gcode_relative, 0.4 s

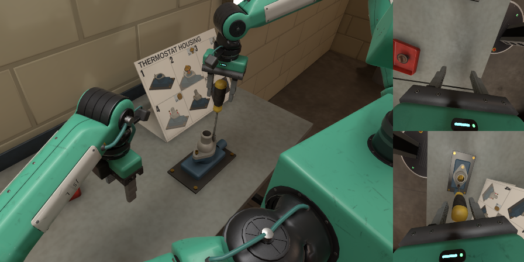R 488 -21 269, 0 1 -100, 80 59 1, 52. L 376 338 221, 1 0 -100, -97 -25 -1, 60. Base. Camera -11 444 738, 58 -46 -67, -57 -82 6

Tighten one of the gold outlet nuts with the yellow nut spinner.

T1 G91 G1 X-0.7 Y-0.3 Z-0.4 A-0.4 B-0.2 C47.7 S51.8
